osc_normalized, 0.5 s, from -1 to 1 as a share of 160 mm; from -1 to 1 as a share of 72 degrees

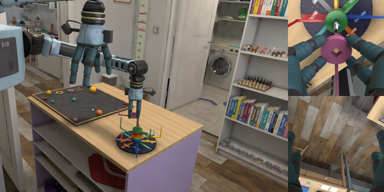R 562 -92 1220, 0 0 -100, 0 100 0, 112, tips 19 -66 131, 19 66 131, -19 66 131, -19 -66 131. L 563 300 937, -1 1 -100, 33 -95 -1, 27, tips 19 22 130, 19 -21 130, -19 -23 131, -19 23 131. Base. Camera 867 -644 1400, -25 90 -35, 95 30 9

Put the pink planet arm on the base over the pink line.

[0.003, 0.000, -0.002, 0.000, 0.000, 0.000, -1.00, 0.000, 0.000, 0.000, 0.000, 0.000, 0.000, 0.000, 0.000, 0.000, 0.000, 0.000, 0.000, 0.099, 0.040, -0.044, 0.000, 0.000, 0.000, 0.78, 0.000, 0.000, 0.000, 0.000, 0.000, 0.000, 0.000, 0.000, 0.000, 0.000, 0.000, 0.000, 0.000, 0.000, 0.000]
